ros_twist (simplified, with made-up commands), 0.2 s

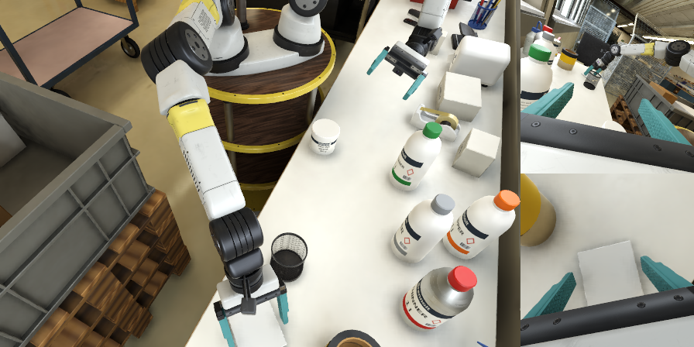R 861 -279 33, 38 2 -93, 5 -100 0, 110. L 422 260 223, 55 -83 -7, -79 -55 27, 110. Camera 1025 -338 773, -58 21 -78, 33 94 1

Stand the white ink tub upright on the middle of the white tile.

right_twist: {linear: {x: -0.037, y: 0.006, z: 0.174}, angular: {x: 0.00, y: 0.00, z: 0.00}}
right_gripper: {position: 0.110}
left_twist: {linear: {x: 0.000, y: 0.000, z: 0.000}, angular: {x: 0.00, y: 0.00, z: 0.00}}
left_gripper: {position: 0.110}
